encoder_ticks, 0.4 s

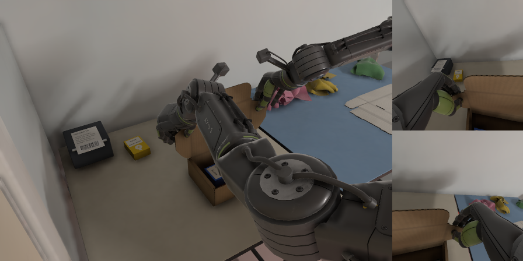R joints 84 28 -101 81 41 -72 124, 651 -162 164, 30 21 -93, 65 -76 4, 7, tips 16 36 123, 21 58 125, 4 59 125, -13 61 122, -28 59 110. L joints 73 13 -76 48 51 -47 61, 724 66 161, 10 -34 -93, -98 -20 -3, 1, tips 15 -41 122, 20 -54 123, 4 -58 124, -13 -62 122, -28 -60 109. Torso joints 438. Base. Camera 273 494 616, 56 -59 -59, -74 -67 -3
3001,2366,902,2969,2512,1233,3455,7,16,36,123,21,58,125,4,59,125,-13,61,122,-28,59,110,2881,2198,1184,2597,2633,1519,2738,1,15,-41,122,20,-54,123,4,-58,124,-13,-62,122,-28,-60,109,438,0,0,2048

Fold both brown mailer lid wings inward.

2992,2320,944,2913,2593,1134,3569,0,17,54,116,20,48,121,4,54,123,-12,57,121,-28,57,110,2891,2165,1189,2591,2580,1389,2952,0,17,-55,116,21,-50,121,4,-53,122,-13,-59,121,-28,-57,109,439,0,0,2048
